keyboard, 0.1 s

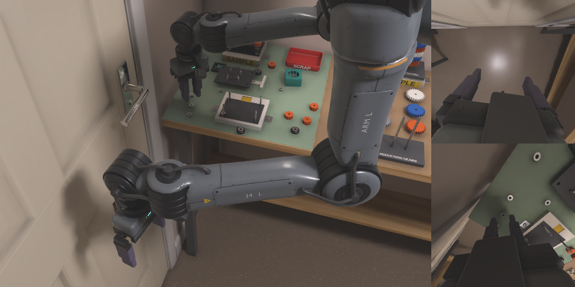R -70 801 958, 0 100 0, 84 0 54, 27. L -146 783 474, 0 100 0, 47 0 88, 94. Base. Camera 852, 0 72 69, 100 0 0

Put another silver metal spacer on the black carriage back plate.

R> f6
